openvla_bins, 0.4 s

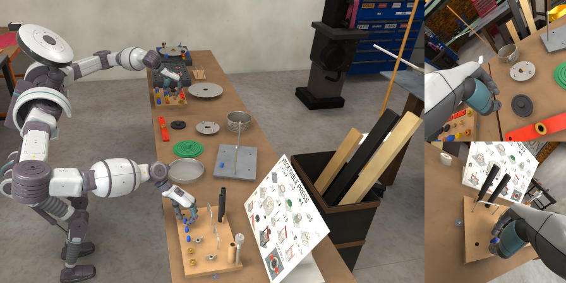R -116 327 1479, 1 86 50, 92 19 -34, 24, tips 21 36 153, 30 80 155, 6 80 155. L -242 -298 2137, -2 84 54, -95 15 -27, 16, tips 21 -40 153, 30 -76 154, 6 -77 154. Base. Camera 1107, 3 -84 -54

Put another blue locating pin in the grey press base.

128 130 129 128 128 128 18 128 133 128 128 121 128 128 121 128 128 128 128 128 128 128 34 128 128 128 128 128 128 128 128 128 128 128 128
